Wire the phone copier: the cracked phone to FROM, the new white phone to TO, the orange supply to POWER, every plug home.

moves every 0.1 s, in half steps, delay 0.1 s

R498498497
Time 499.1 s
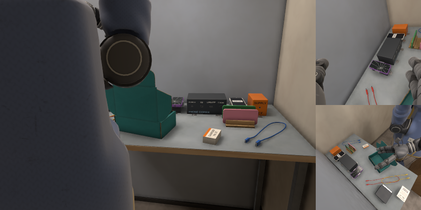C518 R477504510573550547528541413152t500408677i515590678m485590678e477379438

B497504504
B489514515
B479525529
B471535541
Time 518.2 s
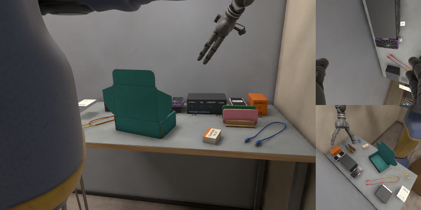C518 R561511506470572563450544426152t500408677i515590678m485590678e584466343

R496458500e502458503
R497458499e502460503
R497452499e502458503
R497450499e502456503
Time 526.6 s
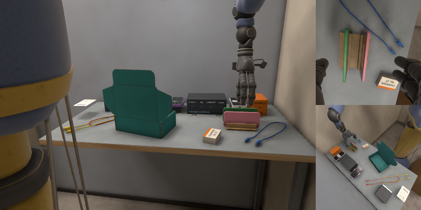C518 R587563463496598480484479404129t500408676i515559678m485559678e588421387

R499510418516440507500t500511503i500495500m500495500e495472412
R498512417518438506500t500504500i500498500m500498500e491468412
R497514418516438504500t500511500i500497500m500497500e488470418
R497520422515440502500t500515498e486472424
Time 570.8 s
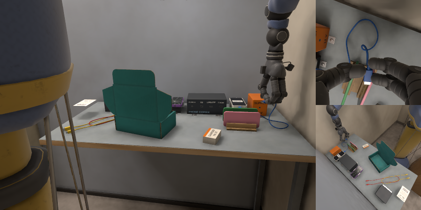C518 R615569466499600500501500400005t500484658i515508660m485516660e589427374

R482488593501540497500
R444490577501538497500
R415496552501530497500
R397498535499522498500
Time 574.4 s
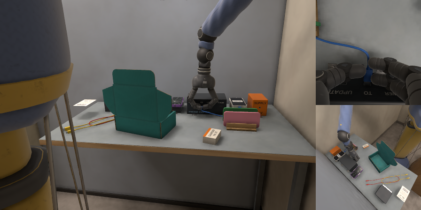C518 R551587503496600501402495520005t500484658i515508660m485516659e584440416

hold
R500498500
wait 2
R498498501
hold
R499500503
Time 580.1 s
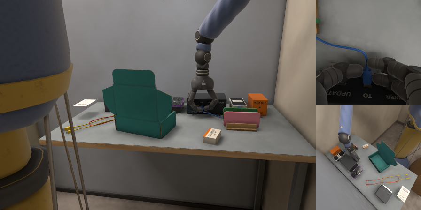C518 R552589504500600500402500519011t500479659i515506661m485518660e583440420

hold
Rt500511495i500492495m500493497
Rt500512493i500490494m500491496
Rt500514492i500489493m500490495
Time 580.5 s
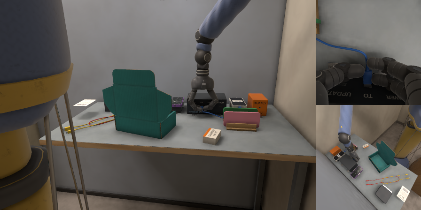C518 R552589504500600500402500519007t500482658i515506660m485516659e583440420

hold
hold
R497496499499506498500t500514492i500488493m500489495
R497496502499510498500t500516491i500486492m500488494
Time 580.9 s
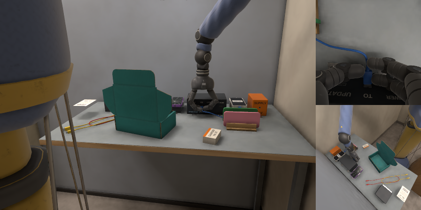C518 R552589504500600500402500519006t500482658i515506660m485516659e583440420

R496498505500508500500t500518490i500485491m500486494
R497496507t500519489i500485490m500485493
R501496509
R500496512i500484490
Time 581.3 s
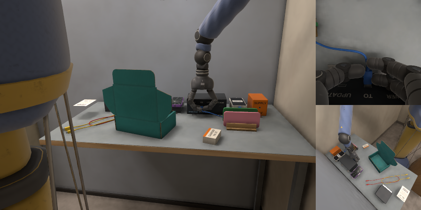C518 R551589504500600500403500524005t500483658i515506660m485516659e583440421

R500496516
R502496518
R503496520
R502496522
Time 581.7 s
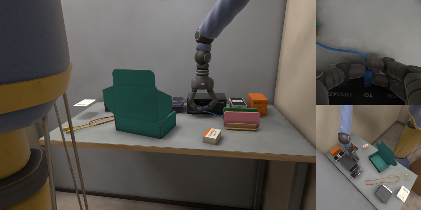C518 R552589504500600500403500524006t500483658i515506660m485516659e583440421

hold
R500496519
R498496513
R497496507
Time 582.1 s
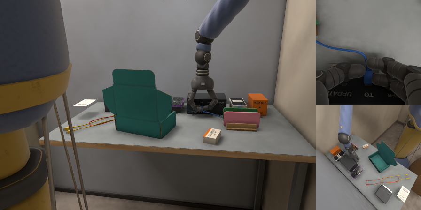C518 R552589504500600500403500523006t500483658i515506660m485516659e583440421

R499496505
hold
hold
R498496508499504498500
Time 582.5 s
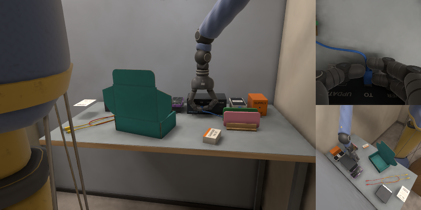C518 R552589504499600500403500524006t500483658i515506660m485516659e583439421

R497496511499506498500
R498498513
R499498514
R500496516500502500500
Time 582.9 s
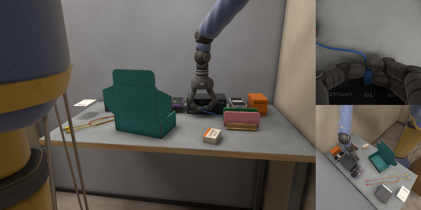C518 R552589504500600499403500526006t500483658i515506660m485516659e583439421

R503496520
R502498522
R503496524
hold
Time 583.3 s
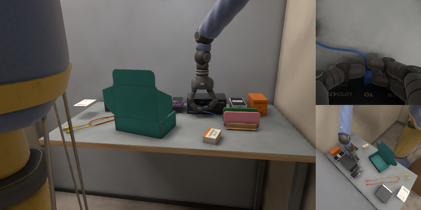C518 R552589504500600500403500526006t500483658i515506660m485516659e583440422

hold
hold
R501498521
hold
hold
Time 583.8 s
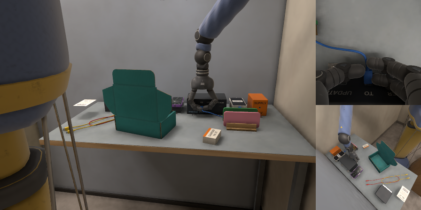C518 R552589505500600500403500525006t500483658i515506660m485516659e583439422

R498496513
R497496507
R498498504
hold
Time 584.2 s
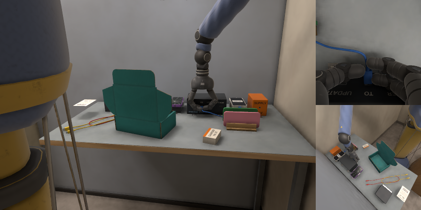C518 R552589505500600500403500525006t500483658i515506660m485516659e583439421

hold
R497496507
R498496504
R498494501
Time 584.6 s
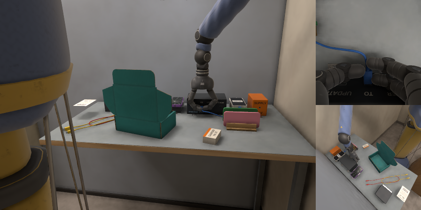C518 R552589505500600500403500526006t500483658i515506660m485516659e583439421

hold
R499494503
R499496505500502500500
R500496507
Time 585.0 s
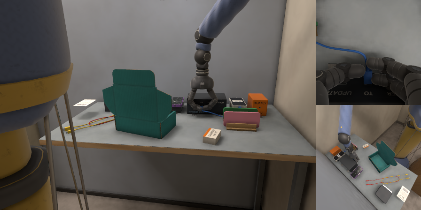C518 R552588504500600500403500526006t500483658i515506660m485516660e583439421

R499496510
R501496513
R502496515
R502496518
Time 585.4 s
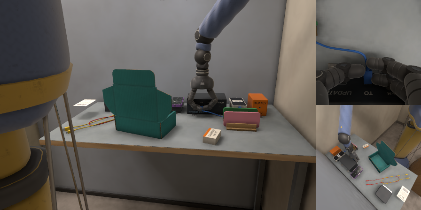C518 R552588505500600500403500525006t500483658i515506660m485516660e583439421

hold
hold
R501494509
R499494503
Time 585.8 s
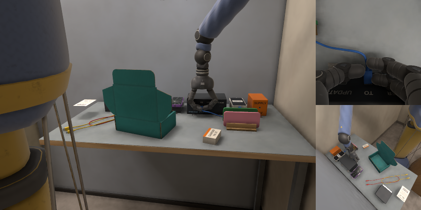C518 R552589505500600500403500525006t500483658i515506660m485516660e583439421

hold
R498496504
hold
hold
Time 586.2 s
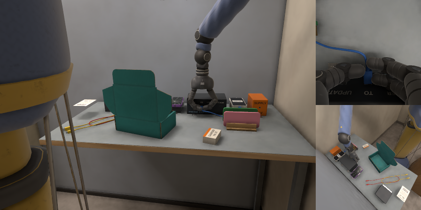C518 R552588505500600500403500526006t500483658i515506660m485516660e583439421

hold
R498496501t500517490i500487492m500486493
R499496498t500509495i500498496m500493496
R498496497t500499499i500511499m500502499
R500496496499500498500t500495501i500514500m500505500e498508504
R501498497499488498500t500494501i500515501m500505500
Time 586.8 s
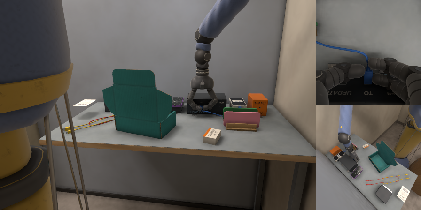C518 R552588504500600500403500526010t500482658i515511659m485518660e583439420

R501500497500478500500t500494501i500509501m500504500
R501500497500484500500t500498500i500503500m500502500
Rm500500501
R499496498m500499500
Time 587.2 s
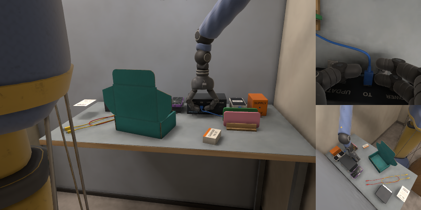C518 R552589504500600500401500515023t500476659i515522660m485522660e583440420

Rt500501500
Rt500505500i500496500m500496500
Ri500495500m500495500
Rt500505500m500495500
Rt500503500i500495500m500495500
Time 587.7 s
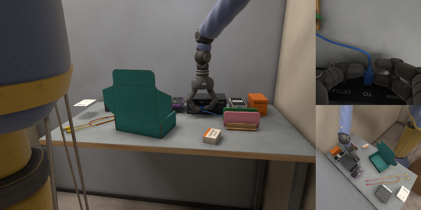C518 R552589504500600500401500515014t500481659i515517660m485518660e583440420

Rt500498500i500495500m500500499
Ri500495500
Ri500495500m500501499
Ri500495500
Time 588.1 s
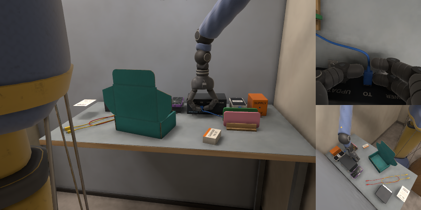C518 R552589504500600500401500515013t500480659i515513660m485518660e583440420

Ri500495500
Ri500495500
Ri500495500
Ri500494499
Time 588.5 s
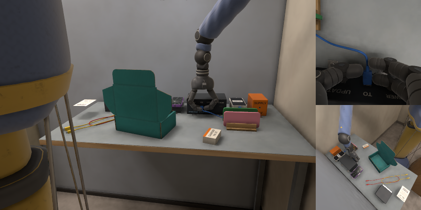C518 R552589504500600500401500515012t500479659i515508661m485518660e583440420

Rt500507497i500496497m500496498
Rt500511495i500493495m500493497
Rt500511495m500493497
Rt500511494i500491495m500492497
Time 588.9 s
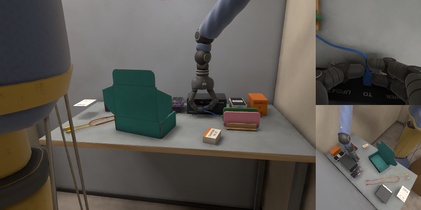C518 R552589504500600500401500515007t500482658i515507660m485516659e583440420

Rt500513493i500490494m500491496
Rt500514493i500489494m500490496
hold
hold
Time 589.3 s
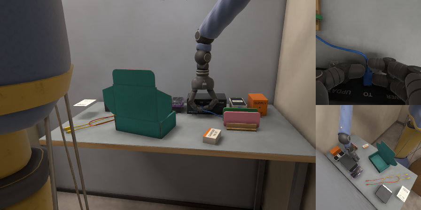C518 R552589504500600500401500515006t500483658i515507660m485516659e583440420

Ri500488493
hold
R498496501
R500496504
R500496507t500515492i500487493m500489495
R501496509t500516491i500486492m500487494
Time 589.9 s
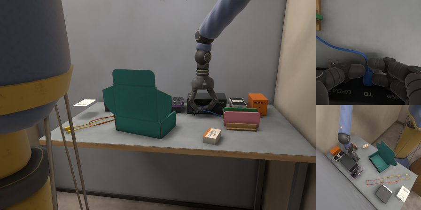C518 R552589504500600500401500515006t500483658i515507660m485516659e583440421

R500496512t500518489i500484491m500486493
R501496513t500519488i500483490m500485492
hold
hold
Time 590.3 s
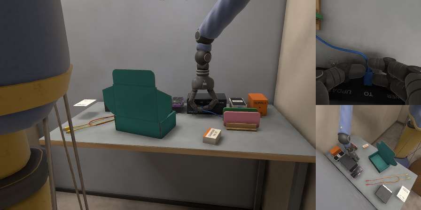C518 R552589505500600500401500515006t500483658i515507661m485516659e583440421

R500496507
R498496501
hold
hold
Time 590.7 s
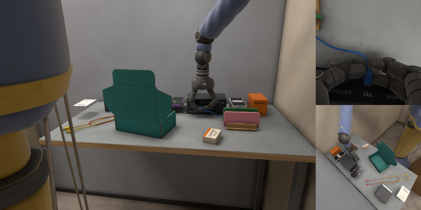C518 R552589504500600500401500515006t500483658i515507660m485516659e583440421

R497494502
R495494503
R494496506
R498496508
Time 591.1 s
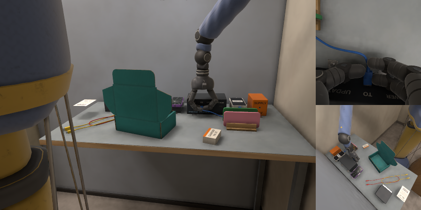C518 R552589505500600500401500515005t500483658i515507660m485515659e583440421

R499496510
R498494513
R499494514
R500496516
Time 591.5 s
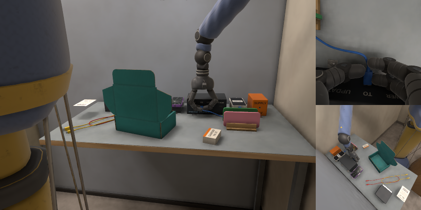C518 R552589505500600500401500515006t500483658i515507661m485515659e583440421

hold
R498494515
R499494514
R501496513
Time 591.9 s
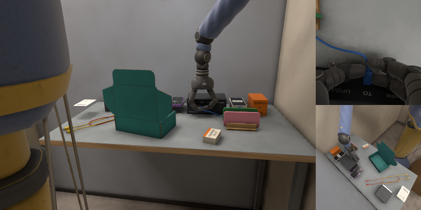C518 R552589505500600500401500515005t500483658i515507661m485515659e583440422

hold
R499496514
R498496508
R498496501
R497496499
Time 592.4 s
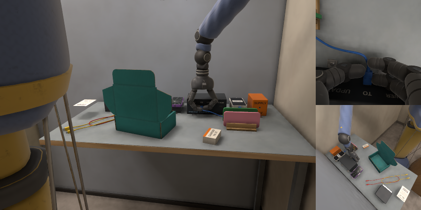C518 R552589505500600500401500515005t500483658i515507661m485515659e583440421

R498496501
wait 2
R497496499
R497496495
hold
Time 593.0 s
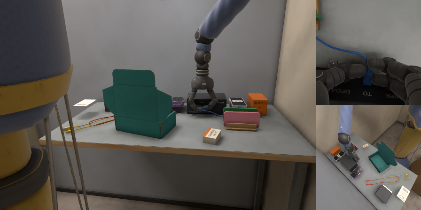C518 R552589505500600500401500515005t500483658i515507661m485515659e583440421

hold
R496494498
R497494502
R498496504
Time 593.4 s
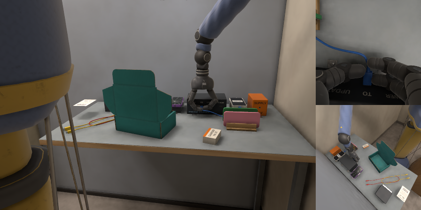C518 R552589505500600500401500515005t500483658i515507661m485515659e583440421

R499496505
R498496508
R499496510
R500496512
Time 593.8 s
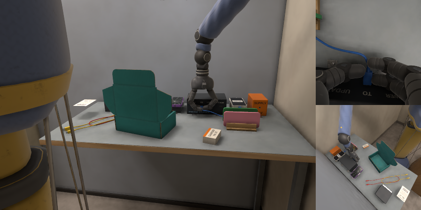C518 R552589505500600500401500515005t500483658i515507661m485515659e583440421

R499494514
hold
hold
hold
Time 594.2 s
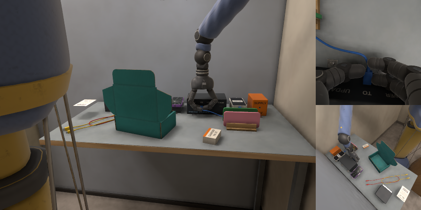C518 R552589505500600500401500515005t500483658i515507661m485515659e583440422

R501496513
hold
R498496513
R499496505
R497496499
R497496499
R497494499
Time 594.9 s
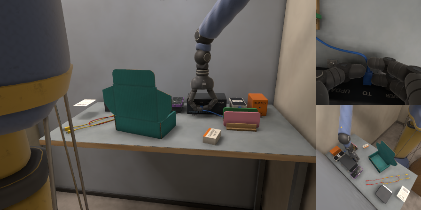C518 R552589505500600500401500515005t500483658i515507661m485515659e583440421

hold
hold
R496496498
R497496495
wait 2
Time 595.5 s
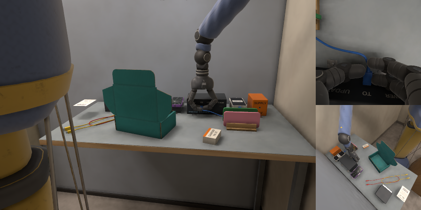C518 R552589505500600500401500515005t500483658i515507661m485515659e583440421

Rt500516492i500487493m500489496
Rt500500507i500505506m500501505
R498496497t500480516i500531516m500521516
Rt500468516i500536516m500530517
Rt500468511i500538511m500529512
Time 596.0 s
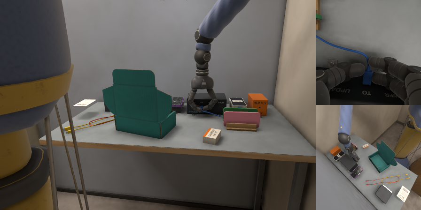C518 R552588505500600500401500515014t500480666i515514667m485519666e583440421

Rt500483504i500519503m500517505
Rt500495501i500507500m500506501
hold
hold
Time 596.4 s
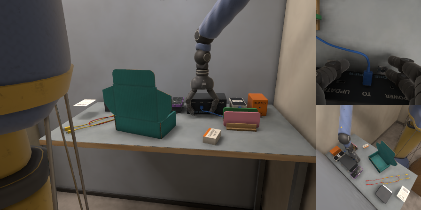C518 R552589505500600500401500515075t500450677i515548678m485547678e583440421

hold
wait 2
R498490497
R497480495
R497466495
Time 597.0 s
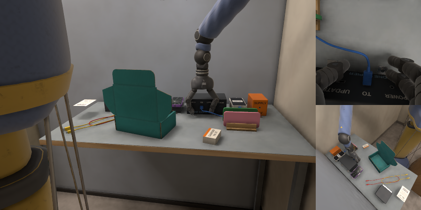C518 R552588504500600500401500515074t500451677i515547678m485547678e583439420

R499456494
R487448498e502506485
R465442505
R437452513
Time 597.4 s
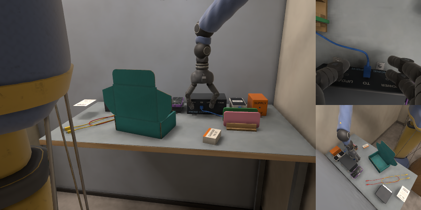C518 R549578504500600500401500515074t500451677i515547678m485547678e584440415

R410476518
R394492525498502501500
R389496533498508501500
R395496543500518500500
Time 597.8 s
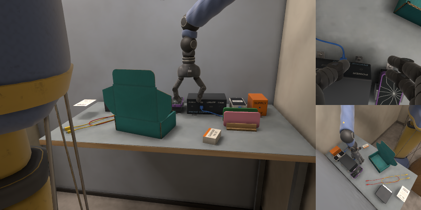C518 R533574508500600500401500516074t500451677i515547678m485547678e582439424

R402496555500528500500
R410498564500538500500
R414498571500544500500e448498602
R414496574500546500500
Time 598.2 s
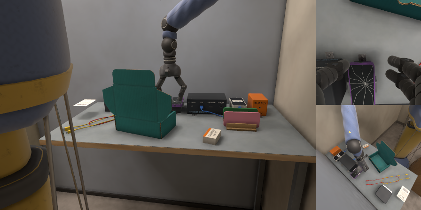C518 R509574522500600500408500540074t500451677i515547678m485547678e570440451

R415494575500548500500
R418502569500546500500
R420510568502544499500e433510586
R436524556502536499500e439512573
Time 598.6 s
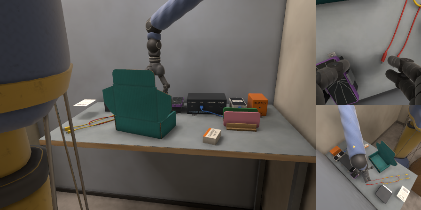C518 R493574537500600499425501566074t500451677i515547678m485547678e559440466

R460536534503524501500e456518548
R481540514503512501500e477518524
R493534504503504501500
R499522498
